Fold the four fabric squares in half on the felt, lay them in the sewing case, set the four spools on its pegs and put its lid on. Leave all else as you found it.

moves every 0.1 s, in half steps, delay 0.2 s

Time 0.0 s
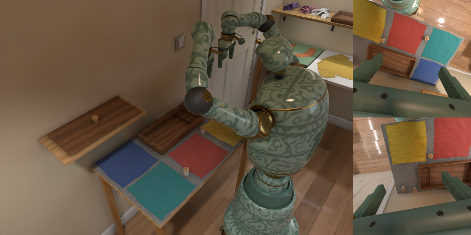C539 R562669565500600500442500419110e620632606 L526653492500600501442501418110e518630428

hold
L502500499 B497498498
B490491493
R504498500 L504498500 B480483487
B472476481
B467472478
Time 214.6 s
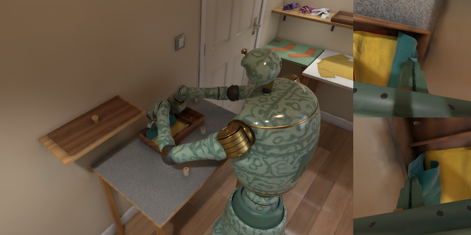C539 R488757572465588531566547441002e580715561 L460757538467589530434455560002e492722451

R526524477492500490500 L522522478493500492500
R525524475491500491500 L523522480493500492500
R526522477492500493500 L522522478492500493500
R526522477493500492500 L522520478492500493500
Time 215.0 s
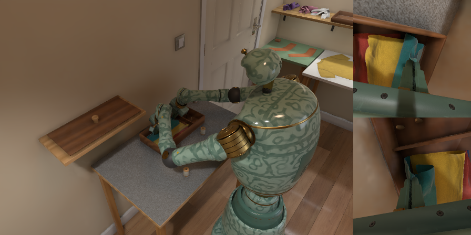C539 R494763567471592526569539439002e582718560 L464762534471592526432461561002e493724449

R528522476492500490500 L524520478493500492500
R527522474492500490500 L526520477492500490500
R526520477493500492500 L524518478492500490500
R518512483495500496500 L517510486
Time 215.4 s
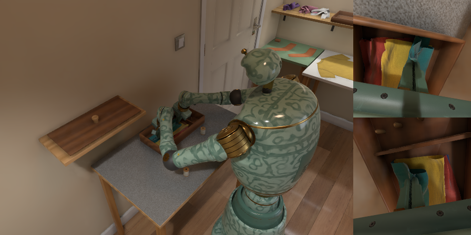C539 R499768562477595521571532437002e584722559 L469767530476595522430468563002e494726447

L508504493497500499500
hold
hold
hold
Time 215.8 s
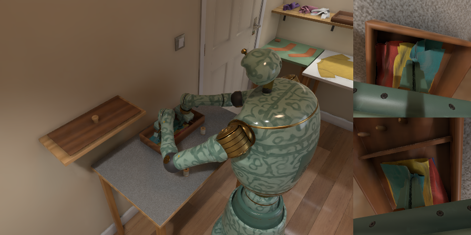C539 R502770559479596519572528436002e585723559 L472769527479596518429472564002e494727446

hold
R504500498499500498500 L507500496499500498500
R506500494 L511500491
R508500493499500498500 L512500489499500498500
R506500494499500498510 L510500492499500498510
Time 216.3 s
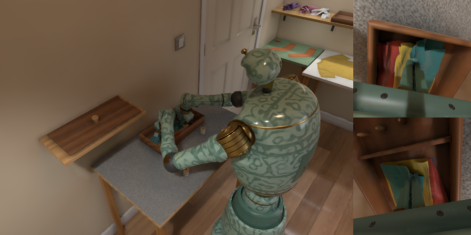C539 R503770559480596518572527436002e585723559 L473769527480596518428473564002e494727445

R505500497497500499507 L506500494499500498507
R504498498497500499509 L504498498499500498512
R504496498
R503494496499500498513 L502496499497500499520
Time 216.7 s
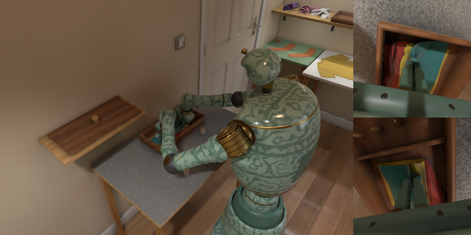C539 R504770558481597517572525436010e586724559 L475770525481597517428474565002e494728445

R503496496 L503494496
R503494496499500498503 L503492496499500498503
R506486494498500496500 L504486495499500498500
R509476491498500496503 L506476494496500497503
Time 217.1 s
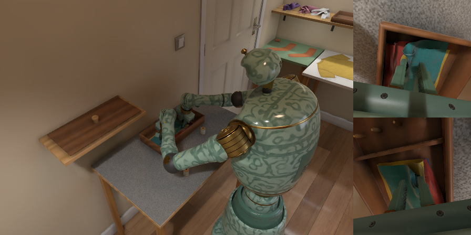C539 R504770558482597516572524435026e585723559 L475769525482597516428476565025e494727445

R512468489495500496500 L510468492495500496500e497492506
R516464487494500494504 L512462489494500494504
R516464484494500494500 L514462488494500494500
R518464483494500494504 L513464486494500494504
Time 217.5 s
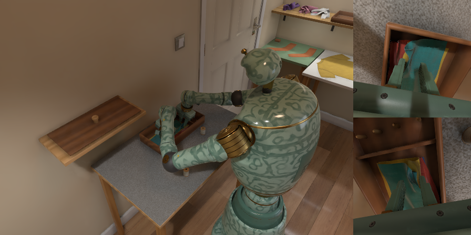C539 R507763555485598513573520435033e585722560 L477762523485598514427480566032e493725446

R520464482494500494500 L515466485494500494500
R520466482494500494500 L515466485495500496500
R513480486 L511478491
R506492494 L504492495499500498500
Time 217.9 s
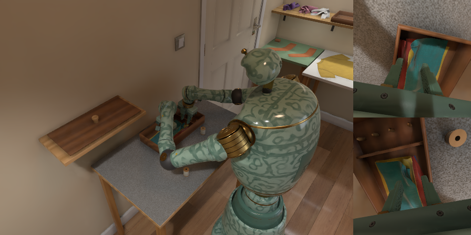C539 R511756552489599510574515434037e585720562 L480755521489599510426485566036e490721445

L502500499
hold
hold
hold
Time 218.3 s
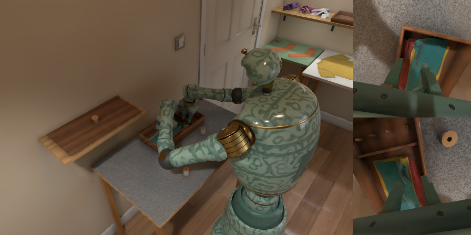C539 R511755551490599509574514434037e585719562 L480754520490599510426486566036e489721445

R511496496495516503503 L509498484500500496503
R522492495489530506504 L517498468499500489505
R528492493488534507500 L521498459499500487500
R528494493488534507503 L522498461500500488500
R527494494488534507500 L520500462500502488500e498506463
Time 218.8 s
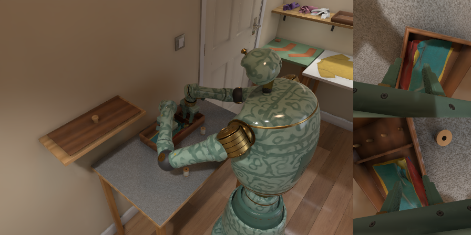C539 R514754551488599506564512424041e589720565 L483754516494599509426490566041e488720440

R525494495488534507500 L520500462500502488504e498506463
R524494494488534507500 L519500460500500488500e497502461
R524496494489534506504 L519500460500500488500e497500461
R525496495491534505500 L520500462501500490500e498500460
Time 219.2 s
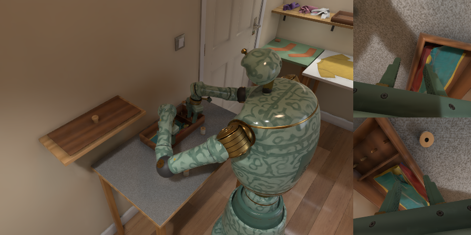C539 R520753550483599501542508409044e595722569 L487754508503599510426495567045e487721432

R525498495491534505503 L520500462502500492505e500502459
R524498494491534505500 L518500463502500492500e503502460
R522498495493534504500 L518500463503500494500e505502459
R522498495496534505500 L518500463503500494500e505502456
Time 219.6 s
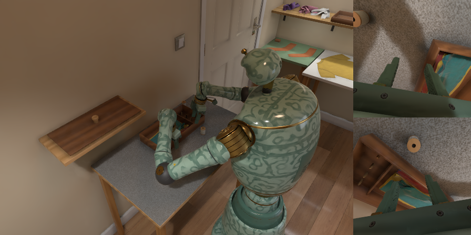C539 R525752549479598499517502401051e601724571 L491754499509599512425499567050e487722422

R522500495496534505503 L518500463504500495503e507502455
R522502495496534505500 L517502461504500495500
R522502495498534505500 L518504463504500495500
R520502496500534504500 L516504464504500495500
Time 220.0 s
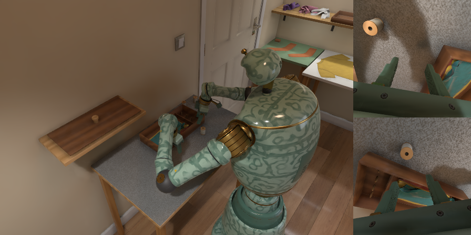C539 R529752548476597501491499400054e606725573 L495755492513598515425500567053e489722412

R521502497503534505503 L516504464504500495504
R521504497503534505500 L516506464504500495500
R521506497504534507500 L518506463504500495500
R520506498506534506500 L518506463504500495500e520498454
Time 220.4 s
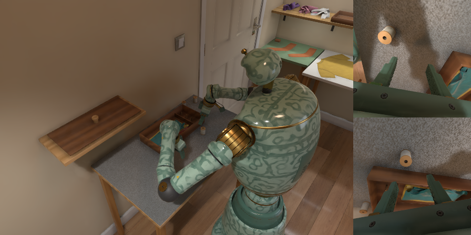C539 R534753547472596508466498406057e609726574 L499756484516597519425500567057e492722402

R520506498506536506504 L516508464504500495503
R520506498507536505500 L515508462503500496500
R519508497507532505500e499506494 L515508464503500496500
R512504498505520504500e499506494 L511504478
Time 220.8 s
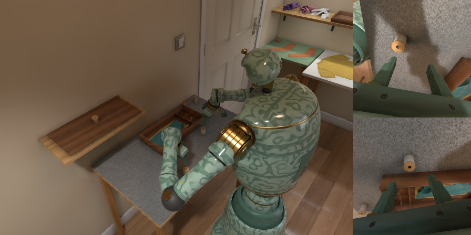C539 R538754547471594519443499418061e611726574 L502758476519596522425500567060e496720392

Re500504496
R500500500
R500500500500500500500
hold
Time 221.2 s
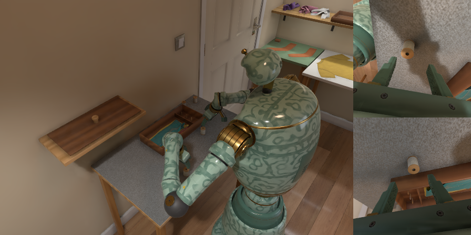C539 R540755546472593525433500426061e611727573 L504758472520595523425500567060e498719388

R500502500 L502502499
R496514500 L505510497
R494528501500500500497 L509520495500500500497
R491534500 L511524496
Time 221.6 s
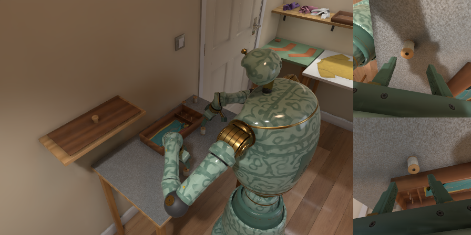C539 R540756547472593526433500426061e611728572 L504759472520595523425500567060e498719388

R491534500 L511524496
R492536502 L509524495502500499500
R492532502 L509522495
R496520500 L507514496
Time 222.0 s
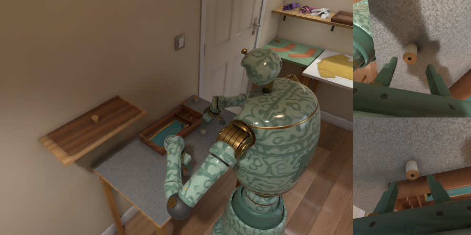C539 R538763547472593525433500426058e613731570 L506764471521595523426500567057e501722387

R498506501
hold
hold
hold
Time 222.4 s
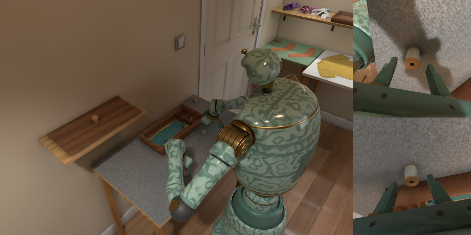C539 R537767547472593526433500426058e613732569 L507767471521595523426500567057e503723386

R499514503499500498495 L503514501500500500495
R497530506 L504528503e518522504
R497530506 L504528503e518522504
R497520504501500502495 L503518501500500500495e513512502
L502508499
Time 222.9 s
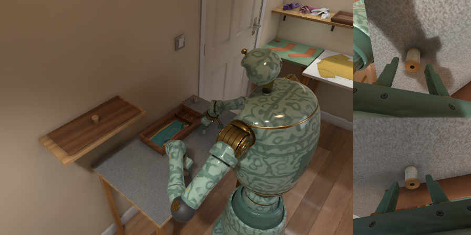C539 R536771548473593525433500426053e614733568 L507771471521595523426500567052e505726386

R500502500500498500495 L502502499500500500495
hold
R500500500500500500495 L500500500500500500495
hold
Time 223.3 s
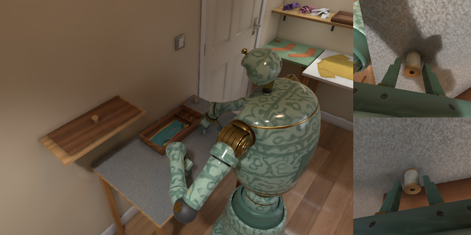C539 R536773548473593525433500426043e614733568 L508772471521595523426500567042e506726386

R502498499500500500495 L500498500500500500495
hold
R500498500500500500495 L500498500500500500495
hold
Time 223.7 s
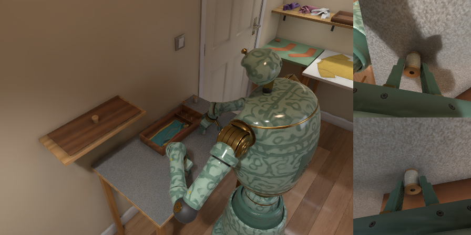C539 R536773548473593525433500426033e614733568 L508772471521595523426500567032e506726387

R500500500500500500495 L500500500500500500495
hold
R502500499500500500495 L502500499500500500495
hold
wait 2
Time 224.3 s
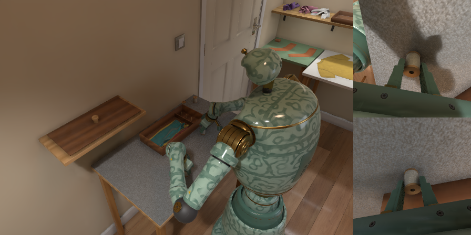C539 R536773548473593525433500426030e614733568 L508772471521595523426500567029e506726387

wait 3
R501470502
R501442506
R499434510
R498444513
R497454515
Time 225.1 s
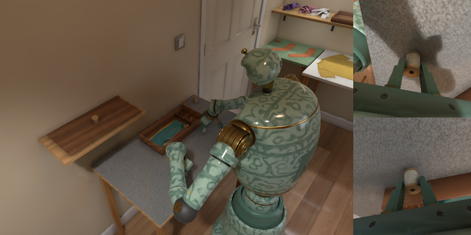C539 R536767549472593525433500425030e613732569 L508772471521595523426500567029e506726386

R496464518
R491474525
R486482533
R478486542
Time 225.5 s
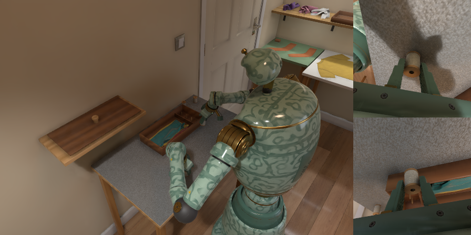C539 R535756553472593525433500426030e610726573 L508772471521595523426500567029e506726386

R469488551
R461490562
R456490570501500502500
R451492577
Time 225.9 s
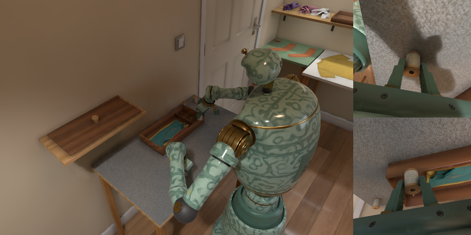C539 R530754563473593525433501426030e608723575 L508772471521595523426500567029e506726386

R450494578
R468496550
hold
R501498502
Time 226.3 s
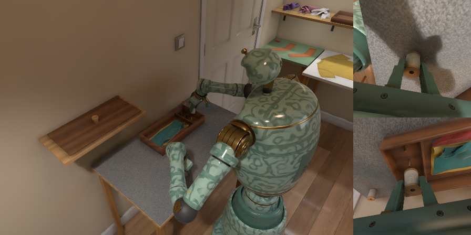C539 R519753578473593525433501426030e603719575 L508772471521595523426500567029e506726386

hold
R496502502
R484506516
R469508531
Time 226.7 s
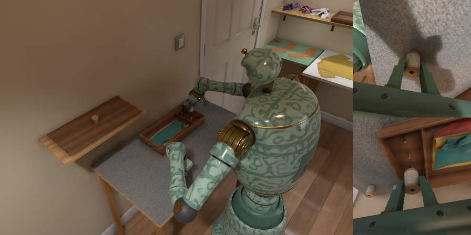C539 R519752579473593525433501426030e603720575 L508772471521595523426500567029e506726386

R460508538
R458508539
R458510539
R461508537
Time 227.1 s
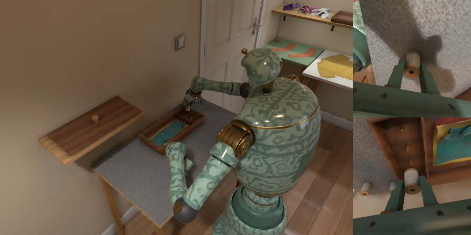C539 R512755585473593525433501426030e596717574 L508772471521595523426500567029e506726386

R476504522
hold
R500498500501500502500
hold
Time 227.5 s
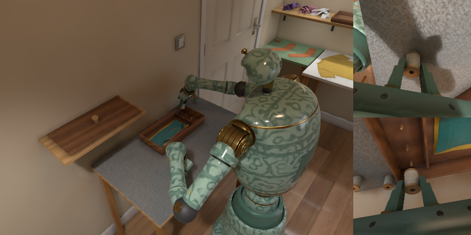C539 R505757591473593525433501426030e592715572 L508772471521595523426500567029e506726387

R500502500
R500512500
R499520498
R500524496
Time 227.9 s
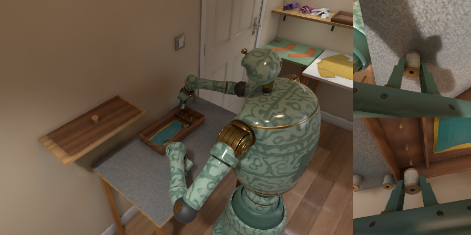C539 R505757591473593525433500426030e592715572 L508772471521595523426500567029e506726387

R500524496
R500522500
R500518500
R500516500
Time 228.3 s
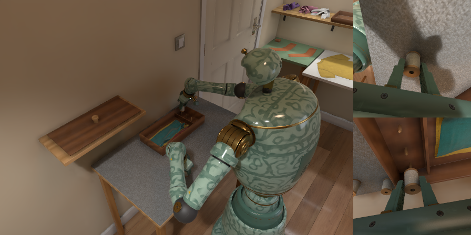C539 R505762591473593525433501426030e592717571 L508772471521595523426500567029e506726386

R500516500
hold
hold
R502498499
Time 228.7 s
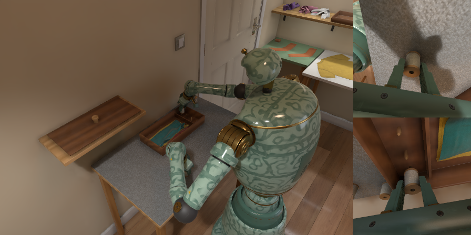C539 R505765591473593525433500426030e592718570 L508772471521595523426500567029e506726387

R500494500
R497494504
R497498504
R498502501
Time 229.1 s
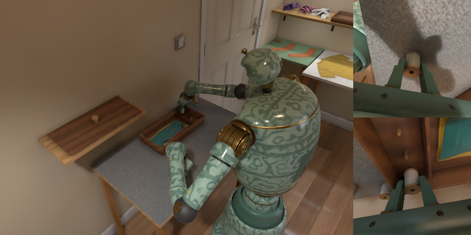C539 R505765591473593525433500426030e591717570 L508772471521595523426500567029e506726386

R500502500
R500504500
R500508500
R500510500
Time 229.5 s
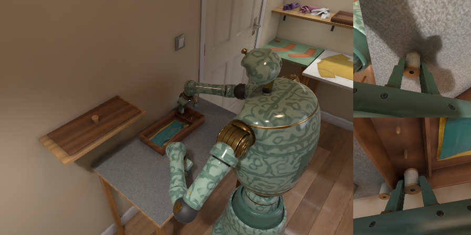C539 R504766592473593525433500426030e591717570 L508772471521595523426500567029e506726386

R502510499
R502506499
hold
hold
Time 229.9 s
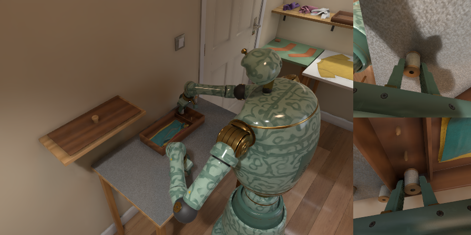C539 R504768592473593525433500426030e591718569 L508772471521595523426500567029e506726386

R500506500
R500514500
R500518500
R500516500
R500510500
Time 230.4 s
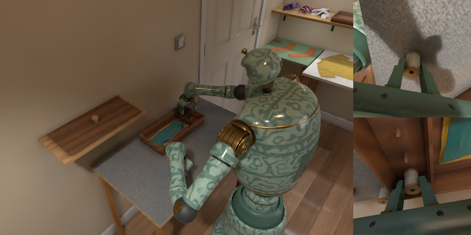C539 R504770592473593525433501426030e591719569 L508772471521595523426500567029e506726386

hold
hold
R502500499
R502502499
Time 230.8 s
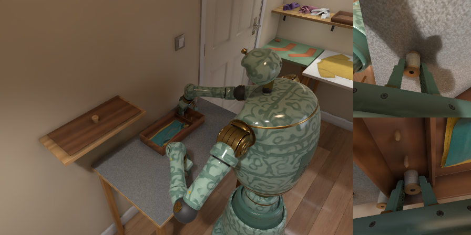C539 R504772592473593525433500426030e591719568 L508772471521595523426500567029e506726386

hold
hold
R500502500500500500510
R500502500500500500507
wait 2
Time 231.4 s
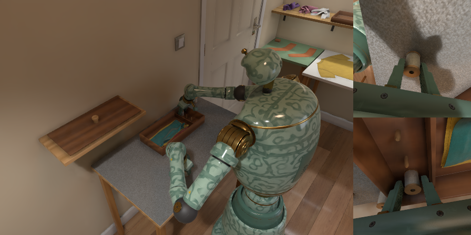C539 R504772592473593525433500426037e591719568 L508772471521595523426500567029e506726386

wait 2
R502496499
R502488499
R502476499
R500462500
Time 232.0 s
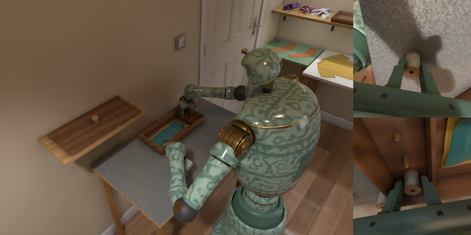C539 R505772592473593525433500426037e591719568 L508772471521595523426500567029e506726386

R500450500
R502440499
R503452501
R503476501
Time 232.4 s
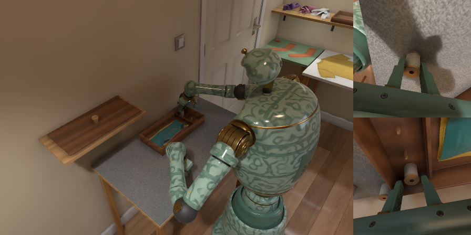C539 R504763592472593525433500426037e591717570 L508772471521595523426500567029e506726386

hold
hold
hold
hold
R513498536500500500504
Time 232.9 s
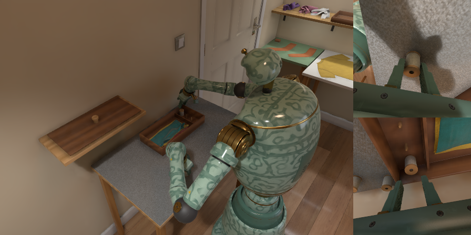C539 R505758592472593525433500426037e591716571 L508772471521595523426500567029e506726386

R526498572500500500507
R530498584
R525500573500500500503
R516500558
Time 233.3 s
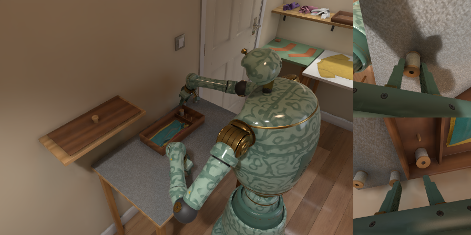C539 R509759604473593525433500426044e594714574 L508772471521595523426500567029e506726386

R510502543
R503510530
R496520523
R494532515
